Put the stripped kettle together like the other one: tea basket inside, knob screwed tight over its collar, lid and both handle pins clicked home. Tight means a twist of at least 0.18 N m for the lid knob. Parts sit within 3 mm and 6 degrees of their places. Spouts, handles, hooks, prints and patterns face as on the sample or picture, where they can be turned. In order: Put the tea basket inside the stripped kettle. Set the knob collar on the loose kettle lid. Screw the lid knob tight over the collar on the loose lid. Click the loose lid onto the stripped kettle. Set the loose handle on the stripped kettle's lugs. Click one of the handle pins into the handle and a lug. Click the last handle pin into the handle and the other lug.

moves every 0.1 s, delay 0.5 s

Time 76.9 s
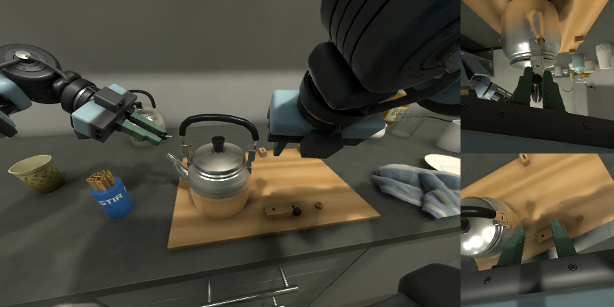C533 R529543312512583554598501478039e596501298 L462540330582557503515474595016e382526261 E485534

R509526495499522500500
R507522499499513500500
R505519501500505500500
R503511501
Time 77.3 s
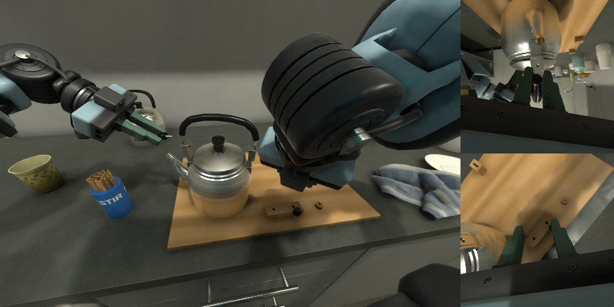C533 R534555310532584545582500442039e590500300 L462540330582557503515474595016e382526261 E485534

hold
R500500500500500501500
hold
R500501500500500500488
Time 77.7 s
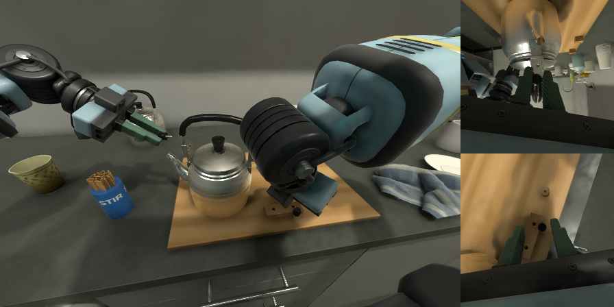C533 R538568308544584532559500419039e586503304 L462541330582557503515474595016e382526261 E485534

R501507500502500497500
R503512499504500495500
R503514500503500496500
R503512501501500498500
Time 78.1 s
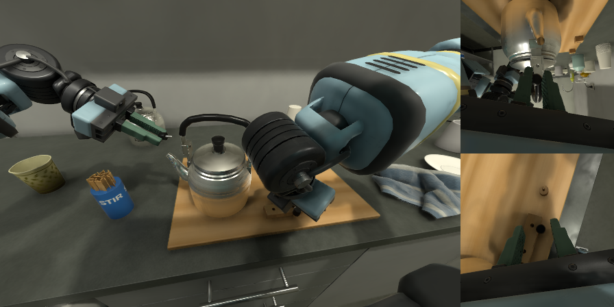C533 R538570308544584532559500419039e586504304 L462541330582557503515474595016e382526261 E485534

R503509501
R501506501
R500503500
hold
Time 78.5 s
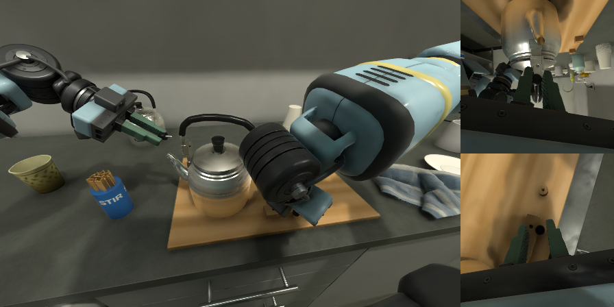C533 R539573308548581535559500419027e583504306 L462541330582557503515474595016e382526261 E485534

hold
R500500500
R500500500500500500473
hold
